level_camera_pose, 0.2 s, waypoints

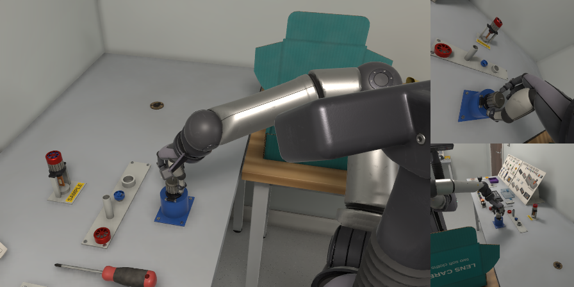R -85 574 632, 1 100 -1, -65 1 76, 27, tips 13 12 104, 12 66 105, 6 36 62, -8 34 55. Base. Camera 658, 0 60 80, 100 -1 0
R479643408501600499435501576027t500500500i500500500m500500500r500500500 B500500500

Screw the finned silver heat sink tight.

R479644408501600500404501529027t500499500
